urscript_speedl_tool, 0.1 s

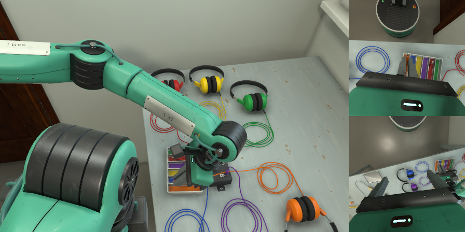R -76 427 119, 0 100 0, -8 0 100, 110. L 13 699 352, -50 87 0, -2 -1 100, 7. Camera 764, 0 77 63, 100 0 0

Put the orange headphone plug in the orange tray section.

speedl(in_tool([0.000, 0.000, 0.000, 0.00, 0.00, 0.00]), a=5) # right
rq_move(0) # right
speedl(in_tool([-0.022, 0.002, 0.018, 0.00, 0.00, 0.00]), a=5) # left
rq_move(254) # left
